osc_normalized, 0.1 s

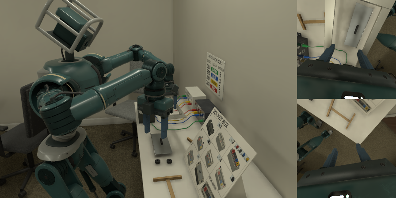R 431 -292 336, 0 0 -100, 87 -50 0, 58. L 434 258 207, 0 0 -100, -96 -28 0, 71. Base. Camera 522 -1056 728, -14 93 -34, 99 13 -3

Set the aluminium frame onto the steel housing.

[0.000, 0.000, 0.000, 0.000, 0.000, 0.000, -0.06, 0.000, 0.000, 0.000, 0.000, 0.000, 0.000, -0.99, -0.002, 0.002, 0.007]
